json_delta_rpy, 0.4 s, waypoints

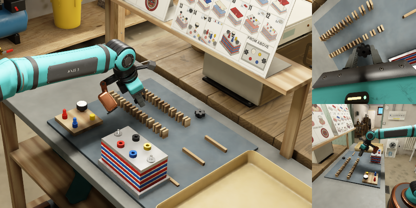R 714 -30 149, 41 -2 -91, -31 -94 -12, 36. Base. Camera -331 -1087 1146, 60 56 -56, 71 -71 5

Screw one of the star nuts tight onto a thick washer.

{"arm": {"position": {"x": -114.5, "y": -53.1, "z": 20.2}, "rotation": {"roll": -0.1, "pitch": 15.0, "yaw": -2.2}, "grip": 0.00}, "base": {"forward": 0.0, "left": 0.1, "turn_left": 0.0}}
